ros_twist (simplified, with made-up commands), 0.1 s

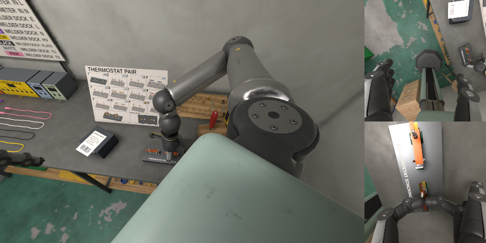R 327 -274 42, 2 1 -100, 47 -89 0, 0, tips 0 -10 128, 23 94 136, 0 6 129, -23 87 141. L 398 102 402, 0 0 -100, 0 -100 0, 126, tips 0 76 145, 23 -74 147, 0 -74 147, -23 -74 147. Base. Head -52 52. Camera 100 -60 675, 38 -48 -79, -79 -62 0

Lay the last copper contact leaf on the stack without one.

right_twist: {linear: {x: 0.000, y: 0.000, z: 0.000}, angular: {x: 0.00, y: 0.00, z: 0.00}}
right_gripper: {position: 0.000}
right_thumb: {thumb_x: 0.000, thumb_y: 0.000, thumb_z: 0.000}
right_index: {index_x: 0.000, index_y: 0.000, index_z: 0.000}
right_middle: {middle_x: 0.000, middle_y: 0.000, middle_z: 0.000}
right_ring: {ring_x: 0.000, ring_y: 0.000, ring_z: 0.000}
left_twist: {linear: {x: 0.000, y: 0.000, z: 0.000}, angular: {x: 0.00, y: 0.00, z: 0.00}}
left_gripper: {position: 0.126}
left_thumb: {thumb_x: 0.000, thumb_y: 0.000, thumb_z: 0.000}
left_index: {index_x: 0.000, index_y: 0.000, index_z: 0.000}
left_middle: {middle_x: 0.000, middle_y: 0.000, middle_z: 0.000}
left_ring: {ring_x: 0.000, ring_y: 0.000, ring_z: 0.000}
cmd_vel: {linear: {x: 0.000, y: 0.000}, angular: {z: 0.00}}
head: {pan: 0.00, tilt: 0.00}
